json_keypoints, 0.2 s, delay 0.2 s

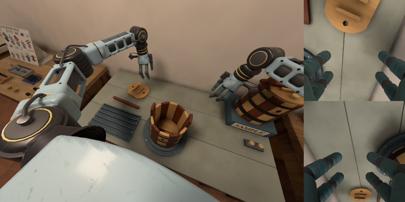R 563 -102 226, 1 21 -98, -100 3 0, 36, tips 18 -26 131, 19 26 131, -19 26 131, -19 -25 131. L 570 309 200, 4 -16 -99, 97 24 0, 70, tips 19 43 131, 19 -43 131, -19 -43 131, -19 43 131. Base. Head 28 55. Camera 118 35 634, 50 27 -82, 47 -88 0
{"right": {"points": [562.3, -126.6, 343.0, 591.4, -102.4, 225.7, 535.2, -100.6, 225.6], "thumb": [18.3, -26.1, 130.8], "index": [18.6, 26.3, 130.6], "middle": [-18.6, 26.4, 130.9], "ring": [-18.6, -25.5, 131.0]}, "left": {"points": [564.9, 328.2, 317.9, 613.6, 319.6, 199.6, 525.9, 297.9, 199.5], "thumb": [18.9, 43.5, 130.8], "index": [18.6, -43.1, 130.8], "middle": [-18.6, -43.0, 131.1], "ring": [-18.6, 43.1, 130.8]}, "base": [0.0, 0.0, 0.000], "head": [0.491, 0.960]}

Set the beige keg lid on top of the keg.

{"right": {"points": [562.4, -126.4, 343.0, 591.7, -102.3, 225.7, 535.0, -100.4, 225.6], "thumb": [18.3, -26.2, 130.8], "index": [18.6, 26.1, 130.6], "middle": [-18.6, 26.5, 130.8], "ring": [-18.6, -25.1, 130.6]}, "left": {"points": [546.6, 355.8, 258.3, 583.0, 385.0, 138.7, 524.9, 314.4, 138.7], "thumb": [18.9, 43.8, 130.8], "index": [18.6, -43.9, 130.8], "middle": [-18.6, -43.7, 131.1], "ring": [-18.6, 43.9, 130.8]}, "base": [0.0, -0.1, 0.000]}
